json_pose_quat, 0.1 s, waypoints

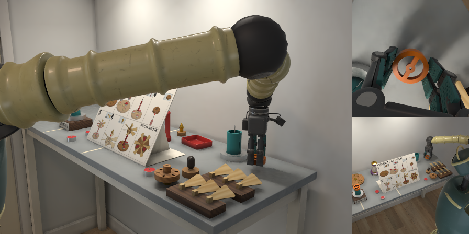R 778 -527 907, 1 -1 -100, -97 -23 0, 58. Camera -296 -882 1317, 82 52 -24, 53 -85 0
{"arm": {"position": [0.778, -0.527, 0.907], "rotation": [0.003, 0.783, -0.622, 0.006], "gripper": 0.058}}

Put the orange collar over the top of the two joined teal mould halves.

{"arm": {"position": [0.795, -0.502, 0.971], "rotation": [0.002, 0.749, -0.662, 0.006], "gripper": 0.049}}
